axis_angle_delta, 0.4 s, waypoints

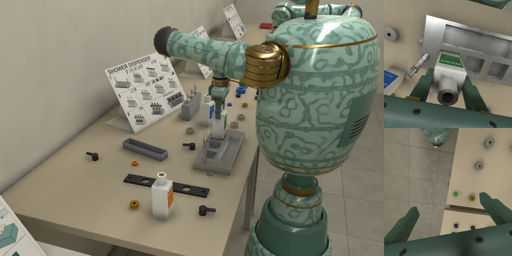R 362 -328 275, 1 1 -100, 64 77 1, 110. L 361 46 137, 0 -1 -100, -47 88 0, 49. Base. Camera -505 1039 730, 64 -62 -45, -69 -72 0

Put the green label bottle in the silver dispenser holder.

right position: 0.0 0.0 0.0
left position: 0.0 0.1 -1.0; gripper: 3.9
base: 0.0 0.0 0.0
